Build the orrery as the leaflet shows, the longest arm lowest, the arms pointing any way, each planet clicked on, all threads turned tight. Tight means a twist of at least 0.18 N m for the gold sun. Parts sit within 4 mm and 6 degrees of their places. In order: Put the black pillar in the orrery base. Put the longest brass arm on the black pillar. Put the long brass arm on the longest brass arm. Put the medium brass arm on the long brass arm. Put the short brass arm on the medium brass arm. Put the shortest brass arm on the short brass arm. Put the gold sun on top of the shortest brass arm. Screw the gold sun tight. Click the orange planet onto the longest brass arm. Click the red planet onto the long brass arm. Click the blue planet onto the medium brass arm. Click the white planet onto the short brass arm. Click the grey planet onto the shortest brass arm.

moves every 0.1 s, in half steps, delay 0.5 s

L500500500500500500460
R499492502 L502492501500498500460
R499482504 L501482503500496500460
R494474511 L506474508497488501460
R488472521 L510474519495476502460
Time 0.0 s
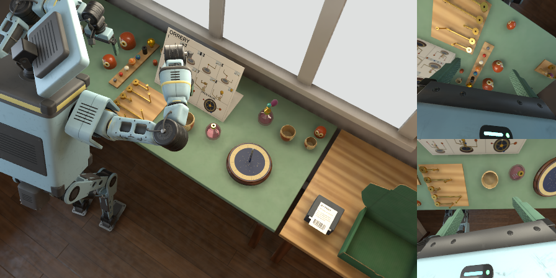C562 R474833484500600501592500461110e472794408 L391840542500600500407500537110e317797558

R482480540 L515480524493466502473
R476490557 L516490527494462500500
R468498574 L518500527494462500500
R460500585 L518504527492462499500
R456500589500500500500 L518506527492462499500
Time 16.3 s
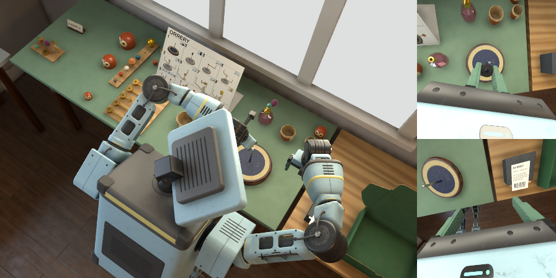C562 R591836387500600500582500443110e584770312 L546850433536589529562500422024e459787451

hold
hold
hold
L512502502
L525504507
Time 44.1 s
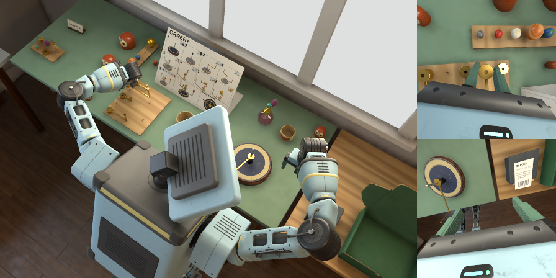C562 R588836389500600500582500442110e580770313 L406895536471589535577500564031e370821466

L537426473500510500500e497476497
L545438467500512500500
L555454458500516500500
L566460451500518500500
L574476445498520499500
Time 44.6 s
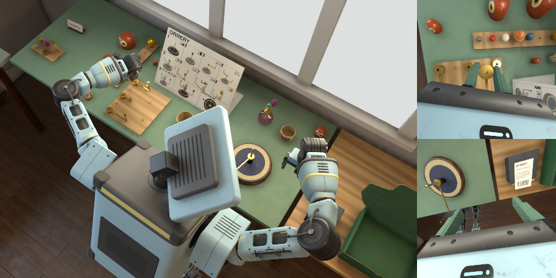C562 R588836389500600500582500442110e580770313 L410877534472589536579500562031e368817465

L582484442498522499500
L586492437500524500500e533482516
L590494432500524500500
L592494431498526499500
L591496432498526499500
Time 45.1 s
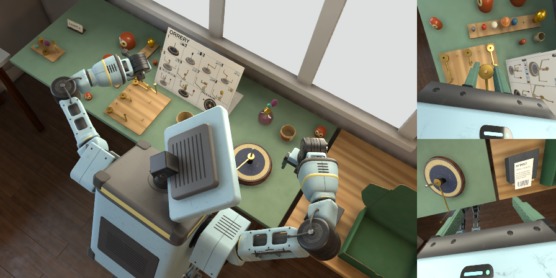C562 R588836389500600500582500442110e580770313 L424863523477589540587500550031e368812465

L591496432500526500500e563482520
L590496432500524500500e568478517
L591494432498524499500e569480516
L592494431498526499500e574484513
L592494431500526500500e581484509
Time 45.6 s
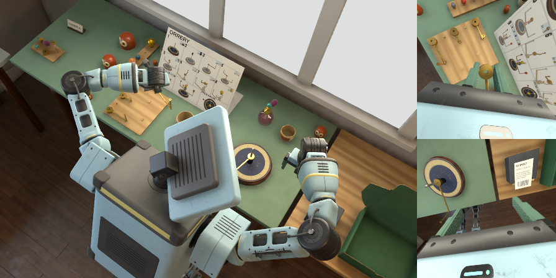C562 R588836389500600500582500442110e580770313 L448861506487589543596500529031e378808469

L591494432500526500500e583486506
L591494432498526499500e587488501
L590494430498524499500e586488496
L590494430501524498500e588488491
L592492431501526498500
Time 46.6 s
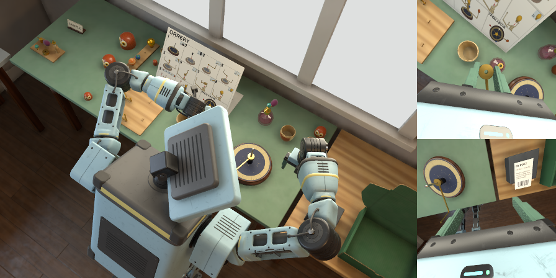C562 R588836389500600500582500442110e579770313 L498858469508589545598500483031e420800474

L590496430501526498500e578502458
L590500430500524500500e579504451
L590502430498524499500
L579514437499522497500
L567522449501520498500
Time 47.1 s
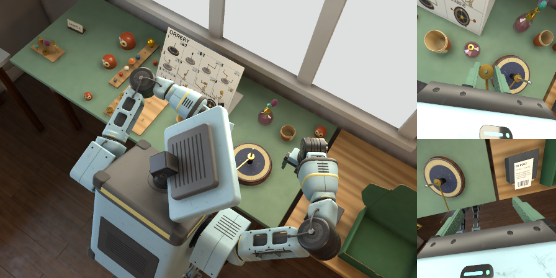C562 R588836389500600500582500442110e580770313 L523857450518589541591500460031e444799467

L542526470500512500500
L520524486500506500500
L506514496
hold
hold
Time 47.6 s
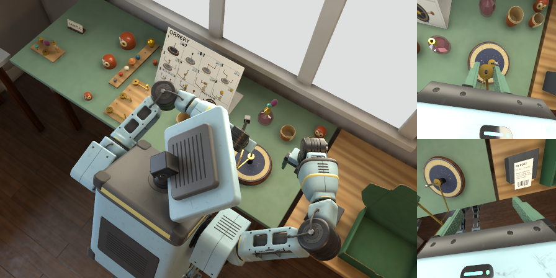C562 R588836389500600500582500442110e580770313 L546859433527589536581500441031e465801454

L505502510498500499500
L512506519
L517508525
L517510523499500497500
L512514515
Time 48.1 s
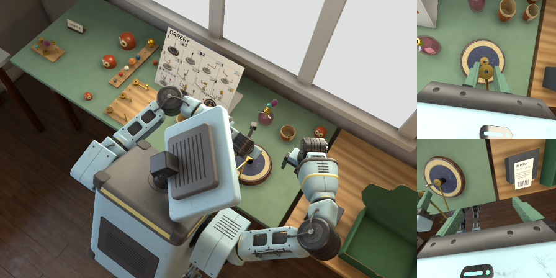C562 R588836389500600500582500442110e580770313 L550863429528589535578500437031e470804450

L504516506
L502514501
L501514498
L500522500
L500532500
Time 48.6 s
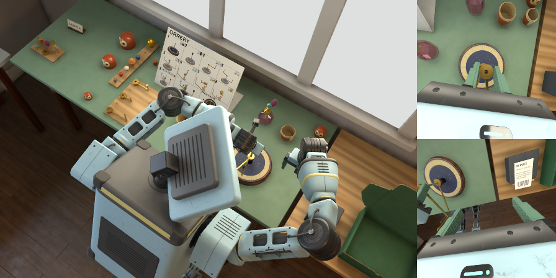C562 R588836389500600500582500442110e580770313 L554865434529589534578499437031e470806451

L500544500
L502554501
L501556503
L501550503
L501538503
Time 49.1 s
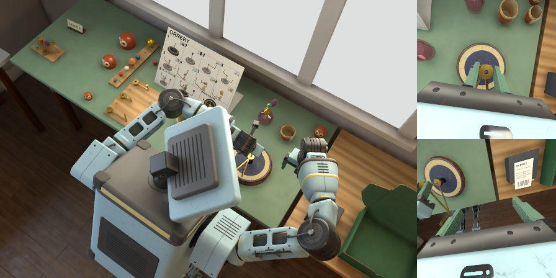C562 R588836389500600500582500442110e580770313 L554869435529589534578499437031e470809451

L501524503
hold
L501504503
hold
hold
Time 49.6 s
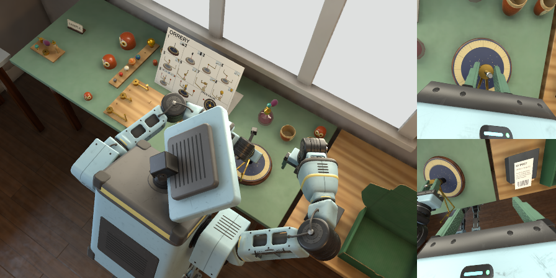C562 R588836389500600500582500442110e580770313 L554884435529589534578499437031e471817451

L501504503500500500510
hold
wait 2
L499492497
L499480497
L500458500501500503500e499468497
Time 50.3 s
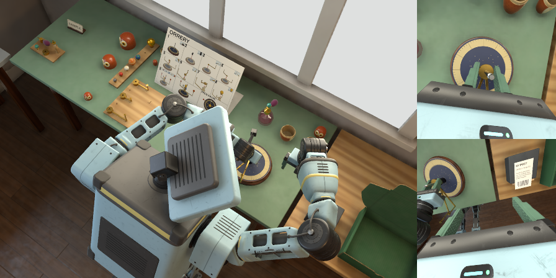C562 R588836389500600500582500442110e580770313 L554886435529589535578499437036e472818451

L499432502
L495410502502498501500
L488398504500496500500
L483394507499494502500
L475400510499492502500
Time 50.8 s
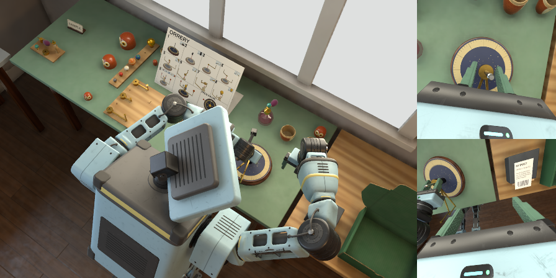C562 R588836389500600500582500442110e580770313 L554884435529589535578499437041e471818451

L468416512500490500500
L461432516500488500500
L454450518499486502500
L448464522499482502500
L440480526500480500500
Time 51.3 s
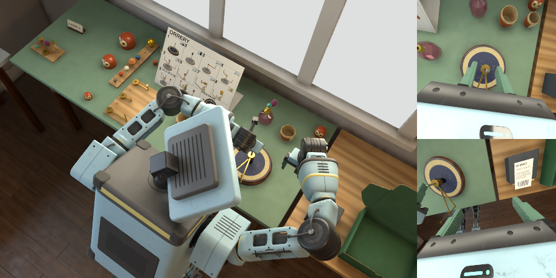C562 R588836389500600500582500442110e580770313 L552860436528589536579500439041e469804451

L431494527500478500500e452482528
L422508530499474502500
L415520532499472502500
L410532534497472501500
L405536537497470501500
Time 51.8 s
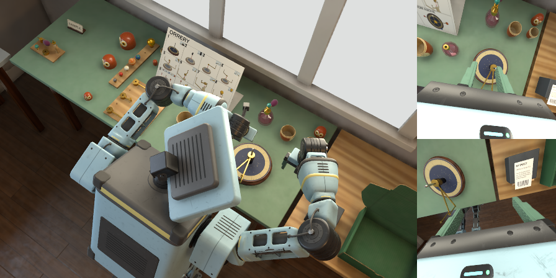C562 R588836389500600500582500442110e580770313 L541843440523590538586500449041e460794455

L399538539499468502500
L398536538499466502500
L398534538499466502500e425512527
L399534539499468502500e419512525
L399532539500468500500e416518522
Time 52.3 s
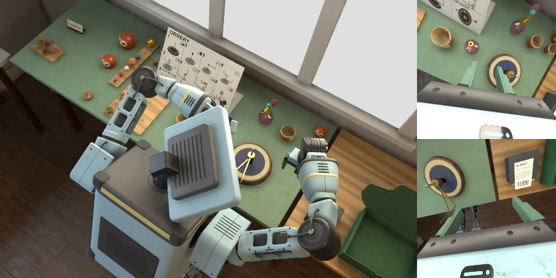C562 R588836389500600500582500442110e580770313 L520846448513590542596500471041e446793464

L399532539500468500500e414520516
L397532540499466502500
L399528541499466502500
L399530541500468500500
L399528541500468500500
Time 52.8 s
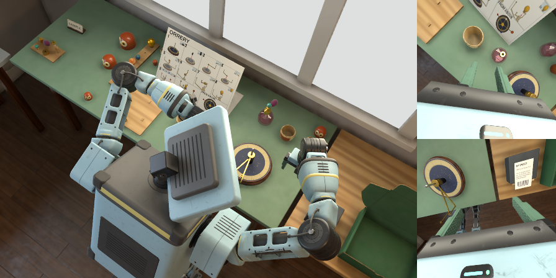C562 R588836389500600500582500442110e580770313 L495855457501590543600500498041e426797472

L399528541499468502500e405520486
L399528541499468502500
L401528542500468500500
L400528543502466501500
L399528545502466501500
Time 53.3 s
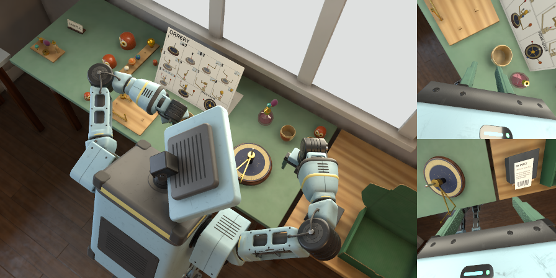C562 R588836389500600500582500442110e580770313 L465864469487590541595500531041e401804475

L401528546502468501500
L404526545501468503500e432520459
L404528545499468502500e440514460
L403528547500468500500
L403532547502470501500
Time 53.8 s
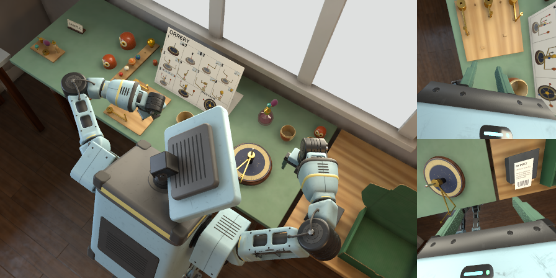C562 R588836389500600500582500442110e580770313 L440871479476590536583500555041e375812468

L406534545501470503500
L408542544501470503500
L420550540502472501500
L434558532502478501500
L457554521500486500500
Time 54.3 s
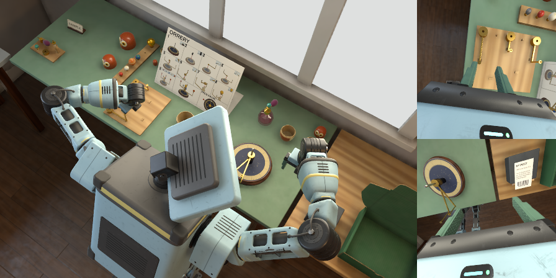C562 R588836389500600500582500442110e580771313 L410880492465590526560500580041e356818457

L479542512500494500500
L494524504502498501500
hold
L501502498
hold
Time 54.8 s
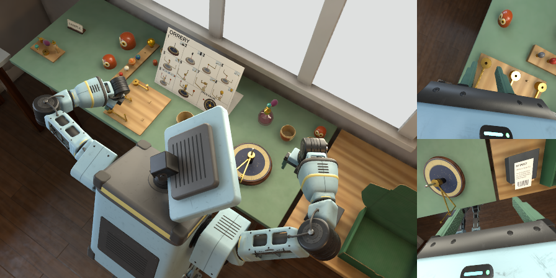C562 R588836389500600500582500442110e580771313 L387892503458589517538500593041e350822451

hold
L500508500
L500516500
L500524500
L502528501
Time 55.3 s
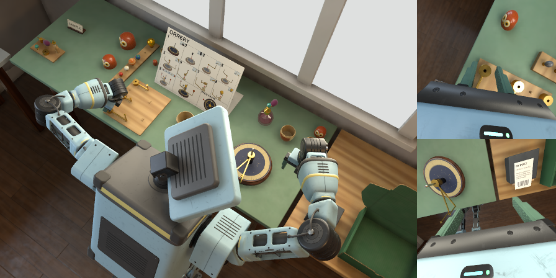C562 R588836389500600500582500442110e580771313 L384898504457589516535500594041e350823451

L500526500
L499520502
L500510500
L500504500
hold
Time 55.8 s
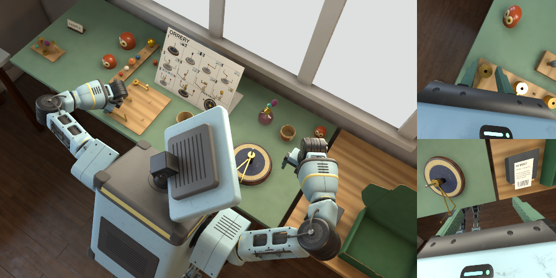C562 R588836389500600500582500442110e580771313 L384901504457589516535500594041e351823452

L500500500500500500460
hold
hold
hold
hold
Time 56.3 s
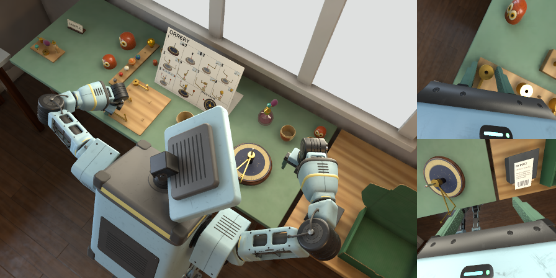C562 R588836389500600500582500442110e580771313 L384905504457589516535500594041e352824453

L500492500
L500482500
L502470501
L500462500
L500460500
L500468500
L500482500
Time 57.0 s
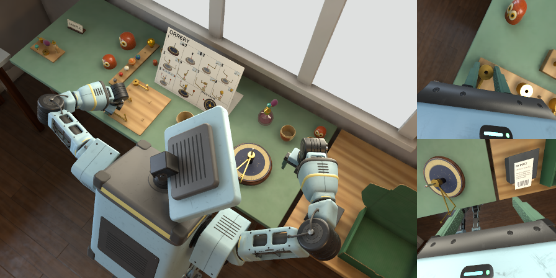C562 R588836389500600500582500442110e580771313 L384905504457589516535500594031e352824453

hold
hold
hold
L500486500
L503470499
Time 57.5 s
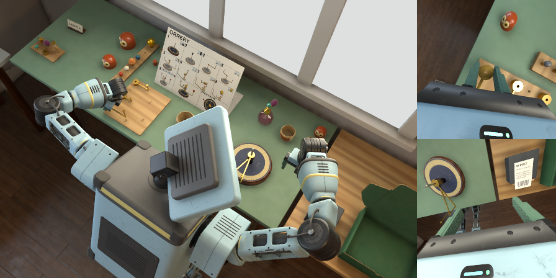C562 R588836389500600500582500442110e580771313 L384896504457589516535500594031e350823451

L505446498498502499500
L510428495
L520418492500506500500
L527418488502510501500
L536428483499512502500
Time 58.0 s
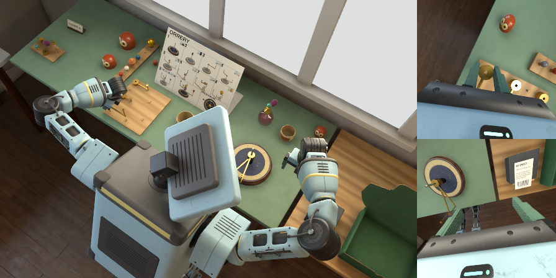C562 R588836389500600500582500442110e580771313 L384894505457589516535500594031e350823451

L546440478499516502500
L557450476500520500500e516482520
L567458471500522500500e523478525
L575470467500524500500e530478530
L583482463498526499500e537480534
